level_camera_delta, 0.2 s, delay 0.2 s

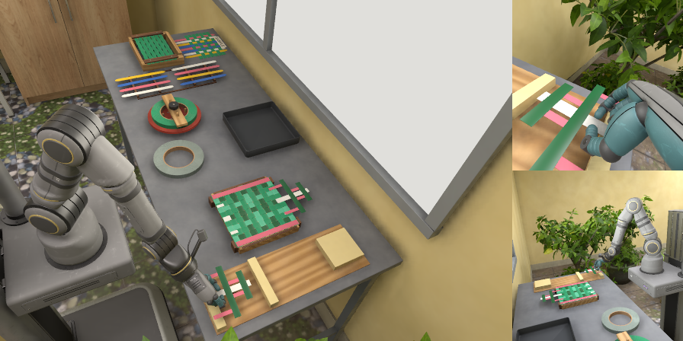R -24 906 411, 45 87 22, 44 0 -90, 6, tips 15 25 91, 15 49 92, 5 37 54. Base. Camera 945, 5 73 68, 100 -7 0

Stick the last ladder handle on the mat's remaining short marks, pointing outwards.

R499493500500500500494t500503499i500496498m500500501 B500500500
